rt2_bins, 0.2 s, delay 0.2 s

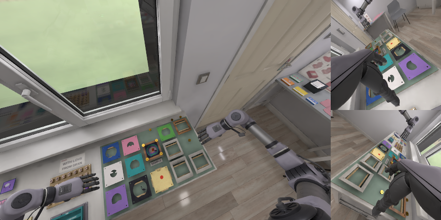R 327 -370 203, 0 0 -100, 0 100 0, 96, tips 15 -12 123, 26 105 124, 5 106 125, -16 106 122, -40 102 103. L 328 374 203, 0 0 -100, 0 100 0, 96, tips 15 12 123, 26 -105 124, 5 -106 125, -16 -106 122, -40 -102 103. Base. Head -21 58. Camera 224 -25 900, 50 -19 -85, -36 -93 0

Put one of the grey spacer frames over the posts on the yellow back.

0 128 128 115 128 128 128 0 128 128 128 128 128 128 128 128 128 128 128 128 128 128 128 128 128 115 128 128 128 0 128 128 128 128 128 128 128 128 128 128 128 128 128 128 128 128 128 128 128 128
